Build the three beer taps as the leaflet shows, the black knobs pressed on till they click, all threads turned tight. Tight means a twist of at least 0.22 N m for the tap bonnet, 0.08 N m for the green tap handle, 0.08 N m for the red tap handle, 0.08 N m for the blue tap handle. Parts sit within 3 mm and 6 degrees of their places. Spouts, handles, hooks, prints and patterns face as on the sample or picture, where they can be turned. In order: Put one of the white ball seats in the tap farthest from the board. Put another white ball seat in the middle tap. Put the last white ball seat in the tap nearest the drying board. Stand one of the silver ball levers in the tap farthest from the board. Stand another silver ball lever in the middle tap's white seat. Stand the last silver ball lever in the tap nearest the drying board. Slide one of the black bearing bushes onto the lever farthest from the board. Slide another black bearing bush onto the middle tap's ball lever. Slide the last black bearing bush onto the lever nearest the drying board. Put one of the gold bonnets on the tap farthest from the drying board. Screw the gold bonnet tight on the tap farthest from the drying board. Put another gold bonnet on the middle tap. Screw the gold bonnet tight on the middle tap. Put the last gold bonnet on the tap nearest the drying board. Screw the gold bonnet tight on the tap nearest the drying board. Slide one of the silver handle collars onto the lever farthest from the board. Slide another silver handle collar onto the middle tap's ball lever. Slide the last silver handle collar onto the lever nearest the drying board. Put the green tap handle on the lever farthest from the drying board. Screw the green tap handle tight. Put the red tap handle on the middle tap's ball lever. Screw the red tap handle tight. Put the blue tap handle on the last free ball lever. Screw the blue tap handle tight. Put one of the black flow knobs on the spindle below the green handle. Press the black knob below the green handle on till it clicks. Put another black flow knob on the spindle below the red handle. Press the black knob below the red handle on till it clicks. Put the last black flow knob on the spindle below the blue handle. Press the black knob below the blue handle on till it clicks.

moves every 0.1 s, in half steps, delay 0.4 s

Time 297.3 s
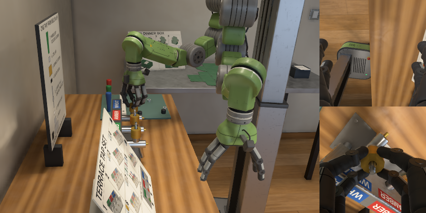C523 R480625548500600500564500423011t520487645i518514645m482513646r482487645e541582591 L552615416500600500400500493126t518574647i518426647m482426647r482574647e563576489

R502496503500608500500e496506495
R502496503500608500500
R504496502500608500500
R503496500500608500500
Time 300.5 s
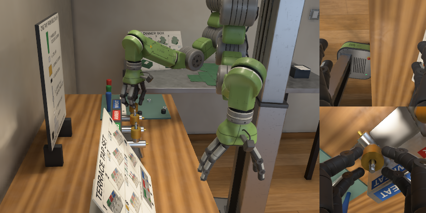C523 R480624548500600500475500403027t518478647i518521646m482522646r482478647e540584591 L552615416500600500400500493126t518574647i518426647m482426647r482574647e563576489

R502498503500392500500
R502498503500390500500
R501498502500390500500
R501498502500392500500
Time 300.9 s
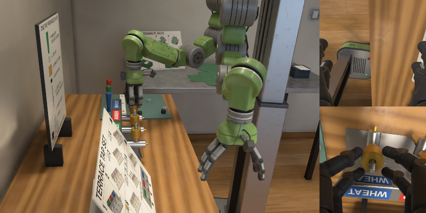C523 R480624548500600500554500416027t518478647i518522646m482522646r482478647e541581591 L552615416500600500400500493126t518574647i518426647m482426647r482574647e563576489

R503498500500392500500
R501498502500392500500
R502498503500392500500
R502498503500390500500
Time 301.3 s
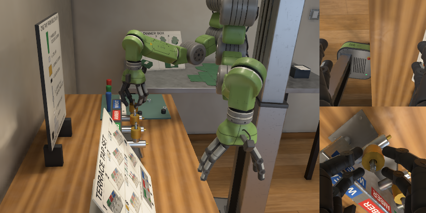C523 R480624548500600500599500484027t518478647i518522646m482522646r482478647e541578592 L552615416500600500400500493126t518574647i518426647m482426647r482574647e563576489

R503498500498390501500
R503498500498392501500
R502498503500392500500
R502498503500390500500
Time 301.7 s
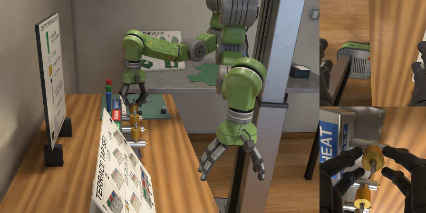C523 R480624548500600500578500562027t518478647i518522646m482522646r482478647e542574592 L552615416500600500400500493126t518574647i518426647m482426647r482574647e563576489

R501498502500390500500
R501500502500392500500
R501502502500392500500
R502504503500398500500
